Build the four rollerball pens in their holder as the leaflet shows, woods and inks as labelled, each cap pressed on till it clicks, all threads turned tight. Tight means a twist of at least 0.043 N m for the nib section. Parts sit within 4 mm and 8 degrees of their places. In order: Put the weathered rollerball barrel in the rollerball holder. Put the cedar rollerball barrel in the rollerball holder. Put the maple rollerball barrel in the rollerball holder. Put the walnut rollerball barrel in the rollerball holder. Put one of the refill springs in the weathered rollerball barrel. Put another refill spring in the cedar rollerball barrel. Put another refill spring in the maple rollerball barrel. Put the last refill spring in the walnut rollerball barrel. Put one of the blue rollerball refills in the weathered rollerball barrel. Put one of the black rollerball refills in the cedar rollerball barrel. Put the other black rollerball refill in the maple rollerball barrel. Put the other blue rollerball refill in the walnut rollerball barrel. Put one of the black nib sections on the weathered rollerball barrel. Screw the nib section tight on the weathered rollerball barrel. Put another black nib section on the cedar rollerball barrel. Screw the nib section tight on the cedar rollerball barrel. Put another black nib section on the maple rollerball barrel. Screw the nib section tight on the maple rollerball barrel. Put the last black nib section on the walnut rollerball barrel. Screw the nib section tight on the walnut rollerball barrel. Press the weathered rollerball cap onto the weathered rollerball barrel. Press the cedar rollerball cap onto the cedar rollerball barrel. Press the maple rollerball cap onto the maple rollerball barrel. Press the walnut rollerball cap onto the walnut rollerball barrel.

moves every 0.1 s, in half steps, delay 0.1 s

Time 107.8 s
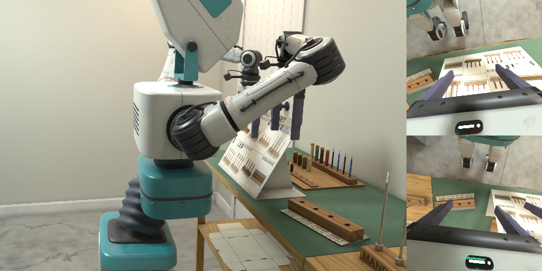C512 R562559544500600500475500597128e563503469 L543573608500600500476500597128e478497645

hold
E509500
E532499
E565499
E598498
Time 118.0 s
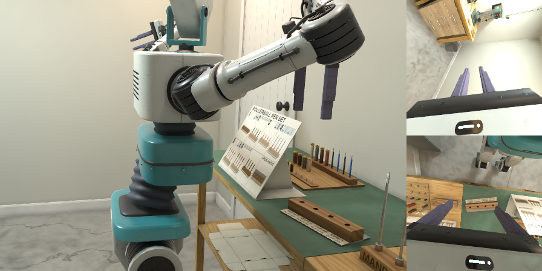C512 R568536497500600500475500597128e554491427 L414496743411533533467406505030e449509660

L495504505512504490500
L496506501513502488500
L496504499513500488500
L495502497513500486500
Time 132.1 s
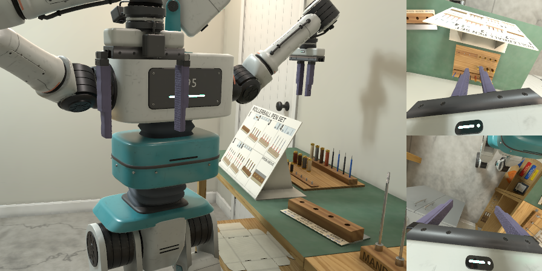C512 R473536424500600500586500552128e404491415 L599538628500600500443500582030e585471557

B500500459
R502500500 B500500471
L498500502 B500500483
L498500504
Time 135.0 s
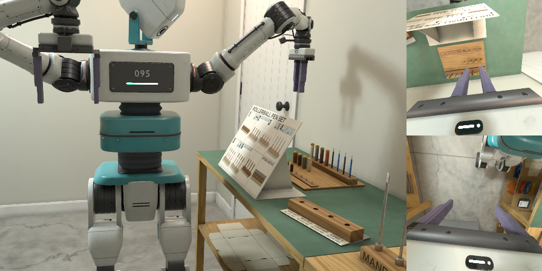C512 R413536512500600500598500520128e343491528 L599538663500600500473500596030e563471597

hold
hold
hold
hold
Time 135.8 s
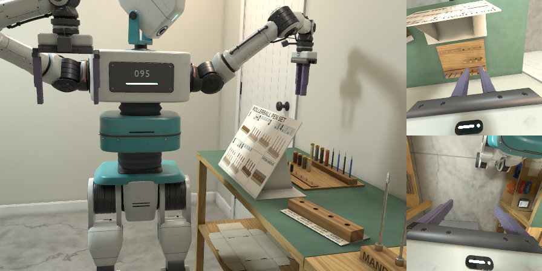C512 R413537511500600500598500520128e343491528 L602541663500600500473500596030e567475598

L558582523e542564532
L559584525e534558537
L558586523e531564536
L553588520e528570535
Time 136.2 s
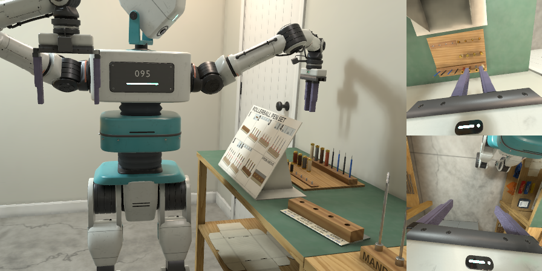C512 R413537511500600500598500520128e343491528 L614558668499600500473500596030e576488605

L546590518
L537590515
L522574509
L510554505
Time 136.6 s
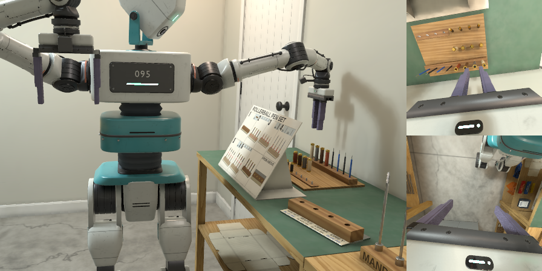C512 R413536511500600500598500520128e343491528 L625581672499600500473500596030e581503613

L504532501
L502518499
L500508500
L500504500
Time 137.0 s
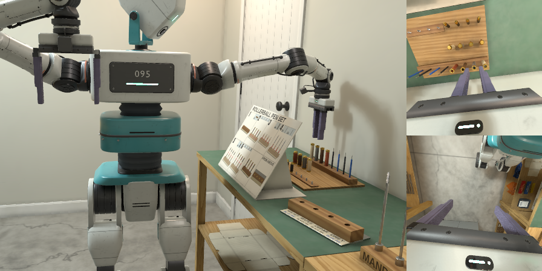C512 R413536511500600500598500520128e343491528 L627589673500600500473500596030e582507615

L500502500
hold
hold
hold
L502516499
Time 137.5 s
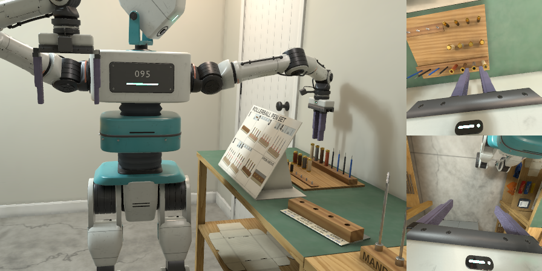C512 R413536511500600500598500520128e343491528 L627590673500600500473500596030e582507615

L502532499
L503542501
L503544501
L502538499
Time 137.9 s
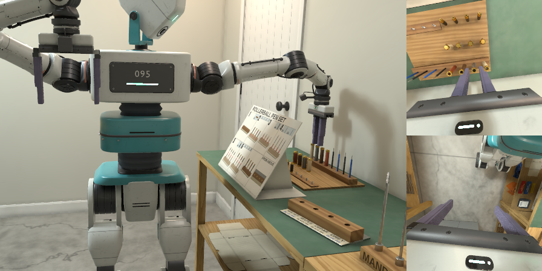C512 R413536511500600500598500520128e343491528 L627596673500600500473500596030e582509616

L500526500
L500514500
hold
hold
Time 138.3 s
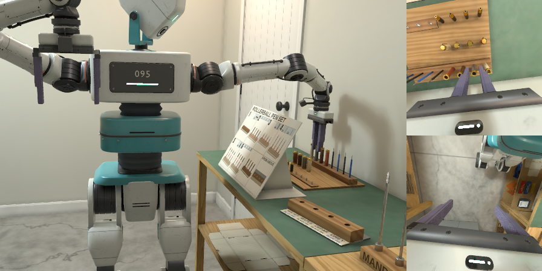C512 R413536511500600500598500520128e343491528 L627602673500600500473500596030e582512617

L500500500500500500470
hold
hold
hold
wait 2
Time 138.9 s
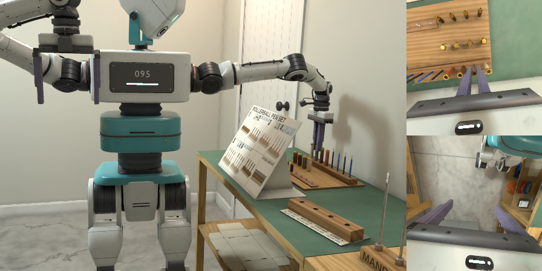C512 R413536511500600500598500520128e343491528 L627602673500600500473500596016e582512617

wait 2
L500474500
L500446500
L499418498e494462487
L498402494e492458484
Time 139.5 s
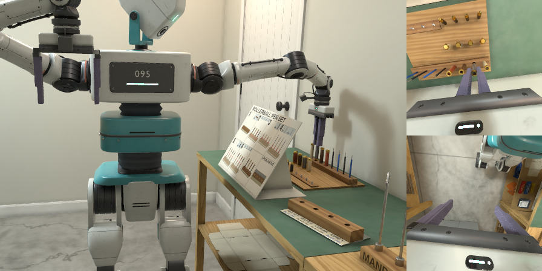C512 R413536511500600500598500520128e343491528 L627596673500600500473500596016e582509616

L497396484e492458477
L495400472e490456470
L492416450500498500500
L488440426500496500500
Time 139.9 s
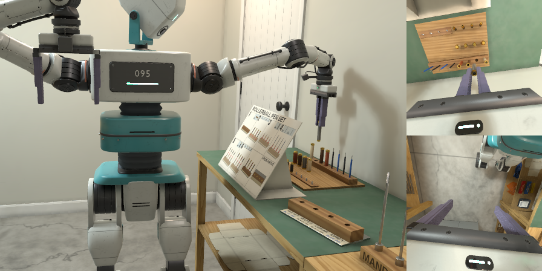C512 R413537511500600500598500520128e343491528 L627572668501600500473500596016e580499610

L485470406501496502500
L484494396499496503500
L483506392e470474417
L483508392499496503500e465476421
